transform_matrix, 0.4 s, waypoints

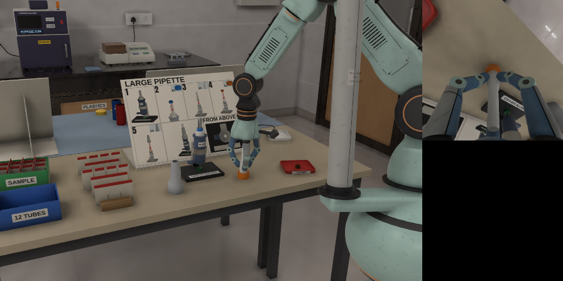R 268 364 46, 0 1 -100, -48 88 0, 17, tips 0 -15 146, 14 8 146, -16 9 146. Base. Camera -902 531 555, 94 -5 -35, -5 -100 1
matrix: -0.878 -0.479 0.004 0.268 -0.479 0.878 0.005 0.364 -0.006 0.003 -1.000 0.046; gripper: 0.017; thumb: 0.000 -0.015 0.146; index: 0.014 0.008 0.146; middle: -0.016 0.009 0.146
base: 0.000 0.000 0.000

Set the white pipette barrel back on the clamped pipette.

matrix: -0.876 -0.483 0.004 0.268 -0.483 0.876 0.006 0.364 -0.007 0.003 -1.000 0.069; gripper: 0.003; thumb: 0.000 -0.003 0.140; index: -0.002 -0.001 0.138; middle: 0.000 0.001 0.138
base: -0.001 0.000 0.000
